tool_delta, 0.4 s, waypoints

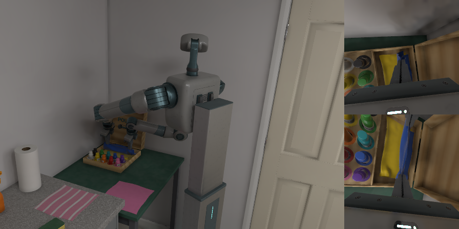R -253 980 1968, -9 91 40, 34 -34 88, 2. L -433 980 2038, -9 91 40, 34 -34 87, 2. Base. Camera 1073, 2 34 94, 100 -6 0

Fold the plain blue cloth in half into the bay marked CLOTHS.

R496455519502499500501 L496454519502499500501 B500500500
